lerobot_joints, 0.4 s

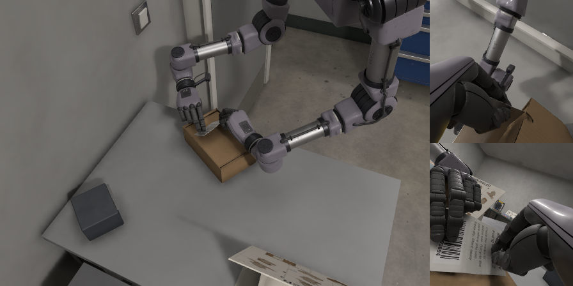R joints 6 -3 80 75 -87 -85, 395 -7 107, -7 65 -75, 12 75 64, 0, tips 15 41 124, 21 51 125, 5 49 125, -12 41 60, -27 39 55. L joints -18 -4 93 96 -69 -125, 315 -17 102, 49 -70 -53, 1 61 -80, 0, tips 15 -42 123, 21 -52 125, 5 -53 124, -12 -43 56, -28 -40 51. Torso joints 690. Base. Camera 508 776 1012, -12 -61 -78, -97 25 -5
{"right_j1.pos": 6.1, "right_j2.pos": -3.0, "right_j3.pos": 80.4, "right_j4.pos": 74.8, "right_j5.pos": -87.5, "right_j6.pos": -85.4, "right_grip.pos": 0, "right_thumb_x.pos": 14.8, "right_thumb_y.pos": 40.8, "right_thumb_z.pos": 123.7, "right_index_x.pos": 20.8, "right_index_y.pos": 51.2, "right_index_z.pos": 125.3, "right_middle_x.pos": 5.0, "right_middle_y.pos": 49.0, "right_middle_z.pos": 124.7, "right_ring_x.pos": -11.6, "right_ring_y.pos": 41.5, "right_ring_z.pos": 60.1, "right_little_x.pos": -27.3, "right_little_y.pos": 38.6, "right_little_z.pos": 54.6, "left_j1.pos": -18.5, "left_j2.pos": -4.0, "left_j3.pos": 93.0, "left_j4.pos": 95.7, "left_j5.pos": -69.3, "left_j6.pos": -125.4, "left_grip.pos": 0, "left_thumb_x.pos": 15.1, "left_thumb_y.pos": -42.2, "left_thumb_z.pos": 122.6, "left_index_x.pos": 20.9, "left_index_y.pos": -52.0, "left_index_z.pos": 124.9, "left_middle_x.pos": 5.0, "left_middle_y.pos": -53.2, "left_middle_z.pos": 123.6, "left_ring_x.pos": -11.8, "left_ring_y.pos": -42.8, "left_ring_z.pos": 56.1, "left_little_x.pos": -27.8, "left_little_y.pos": -40.3, "left_little_z.pos": 50.6, "t1.pos": 690.5, "forward.pos": 0.0, "left.pos": 0.0, "turn_left.pos": 0.0}

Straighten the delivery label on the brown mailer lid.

{"right_j1.pos": 6.9, "right_j2.pos": -3.4, "right_j3.pos": 76.6, "right_j4.pos": 74.4, "right_j5.pos": -86.5, "right_j6.pos": -88.3, "right_grip.pos": 0, "right_thumb_x.pos": 15.3, "right_thumb_y.pos": 43.9, "right_thumb_z.pos": 122.7, "right_index_x.pos": 20.7, "right_index_y.pos": 48.6, "right_index_z.pos": 124.6, "right_middle_x.pos": 5.0, "right_middle_y.pos": 48.6, "right_middle_z.pos": 123.8, "right_ring_x.pos": -11.4, "right_ring_y.pos": 41.3, "right_ring_z.pos": 59.5, "right_little_x.pos": -27.1, "right_little_y.pos": 37.9, "right_little_z.pos": 54.2, "left_j1.pos": -18.5, "left_j2.pos": -4.0, "left_j3.pos": 93.0, "left_j4.pos": 95.8, "left_j5.pos": -69.3, "left_j6.pos": -125.4, "left_grip.pos": 0, "left_thumb_x.pos": 17.9, "left_thumb_y.pos": -55.6, "left_thumb_z.pos": 117.4, "left_index_x.pos": 19.9, "left_index_y.pos": -41.3, "left_index_z.pos": 120.1, "left_middle_x.pos": 5.0, "left_middle_y.pos": -46.6, "left_middle_z.pos": 120.0, "left_ring_x.pos": -11.7, "left_ring_y.pos": -42.8, "left_ring_z.pos": 56.1, "left_little_x.pos": -27.6, "left_little_y.pos": -40.4, "left_little_z.pos": 50.5, "t1.pos": 690.5, "forward.pos": 0.0, "left.pos": 0.0, "turn_left.pos": 0.0}
